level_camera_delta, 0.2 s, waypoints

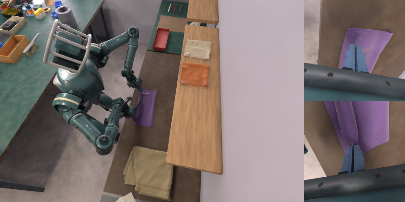R -126 1104 539, 43 90 -6, 89 -43 -13, 2. L -92 1106 795, 43 90 -6, 89 -43 -12, 2. Base. Camera 1929, 0 85 53, 100 0 0

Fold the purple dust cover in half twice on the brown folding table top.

R500515499501500501502 L500513501500500500502 B500500500
